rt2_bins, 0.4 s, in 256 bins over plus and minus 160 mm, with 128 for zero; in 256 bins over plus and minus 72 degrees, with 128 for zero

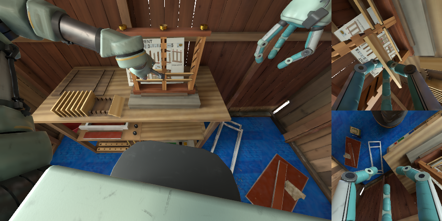R 486 -260 385, 0 -1 -100, 82 58 -1, 49, tips 0 -33 147, 28 16 147, -28 16 147. L 545 181 264, 72 13 -68, -67 -11 -73, 12, tips 0 10 148, 13 -9 147, -13 -10 147. Base. Camera 99 12 561, 60 10 -80, 16 -99 0

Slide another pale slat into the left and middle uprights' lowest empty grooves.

0 128 128 128 128 128 128 168 128 128 128 128 128 128 128 128 128 139 128 121 128 129 130 255 128 128 128 128 128 128 128 128 128 128 128 128
